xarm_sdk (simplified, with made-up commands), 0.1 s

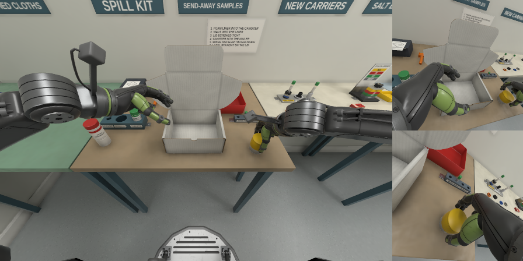R 422 -238 874, 0 -1 -100, 98 -22 0, 71, tips 15 4 124, 24 90 126, 6 90 125, -10 41 64, -22 40 58. L 408 83 1021, 6 -76 -64, -100 -8 0, 70, tips 15 -4 124, 24 -89 125, 7 -89 125, -10 -40 66, -22 -39 59. Base. Head 0 46. Camera 102 0 1259, 69 0 -72, 0 -100 0
right.set_servo_cartesian([421.7, -237.8, 874.1, -179.8, 0.5, 77.4])
right.set_gripper_position(629)
right.move_thumb(15.1, 3.8, 124.4)
right.move_index(23.6, 89.7, 125.6)
right.move_middle(6.4, 89.8, 125.2)
right.move_ring(-9.9, 41.1, 64.2)
right.move_little(-22.0, 39.7, 57.6)
left.set_servo_cartesian([408.4, 83.5, 1021.4, 179.9, -50.0, -85.1])
left.set_gripper_position(619)
left.move_thumb(15.3, -4.2, 124.4)
left.move_index(23.9, -89.0, 125.3)
left.move_middle(6.7, -89.3, 125.2)
left.move_ring(-9.6, -39.9, 65.7)
left.move_little(-21.5, -38.7, 59.5)
base.move(0.0, 0.0, 0.0)
head.move(-0.1, 46.0)

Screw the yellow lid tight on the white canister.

right.set_servo_cartesian([421.2, -239.1, 873.2, -179.8, 0.5, 100.4])
right.move_thumb(15.3, 3.1, 124.4)
right.move_index(23.6, 89.5, 125.7)
right.move_middle(6.7, 89.6, 125.2)
right.move_ring(-9.9, 40.1, 65.2)
right.move_little(-21.7, 39.6, 58.0)
left.set_servo_cartesian([408.2, 83.2, 1021.4, 179.9, -50.0, -85.1])
left.set_gripper_position(618)
left.move_thumb(15.4, -4.9, 124.5)
left.move_index(23.9, -88.3, 125.3)
left.move_middle(6.7, -89.5, 125.2)
left.move_ring(-9.8, -40.7, 65.2)
left.move_little(-21.3, -38.7, 59.6)
head.move(-0.2, 46.0)
